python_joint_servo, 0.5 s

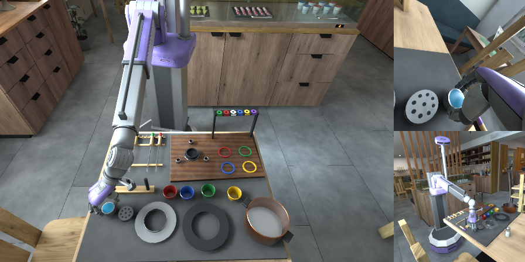R joints -11 73 254 -35 -54 68, 836 72 43, 0 0 -100, 76 -65 0, 42, tips 15 15 122, 24 72 123, 6 72 124, -8 31 78, -18 32 70. Torso joints 697. Base. Camera 1129 448 841, -68 -11 -72, -19 98 3
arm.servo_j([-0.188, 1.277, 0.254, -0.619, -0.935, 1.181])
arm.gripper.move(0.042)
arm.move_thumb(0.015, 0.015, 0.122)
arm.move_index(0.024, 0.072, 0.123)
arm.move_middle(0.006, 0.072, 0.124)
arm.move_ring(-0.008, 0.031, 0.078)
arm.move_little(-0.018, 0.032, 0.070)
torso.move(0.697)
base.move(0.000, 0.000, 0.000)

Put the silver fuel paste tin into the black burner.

arm.servo_j([-0.189, 1.287, 0.251, -0.615, -0.943, 1.174])
arm.gripper.move(0.024)
arm.move_thumb(0.017, 0.039, 0.117)
arm.move_index(0.023, 0.060, 0.121)
arm.move_middle(0.006, 0.059, 0.119)
arm.move_ring(-0.008, 0.029, 0.071)
arm.move_little(-0.015, 0.031, 0.063)
